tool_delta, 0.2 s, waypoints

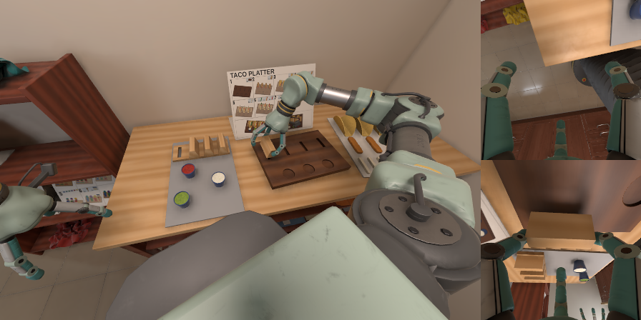R 96 459 463, -36 93 -10, -20 -19 -96, 91, tips 0 -59 147, 47 31 147, -39 23 147. L -400 386 109, 0 100 0, 88 0 48, 142, tips 0 82 147, 71 -41 147, -71 -41 147. Base. Head -29 50. Camera 554, 0 77 64, 100 0 0

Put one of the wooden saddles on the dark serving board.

R502500503500500500485t500507500i493492500m500500500 L500500500500500500500 B500500500
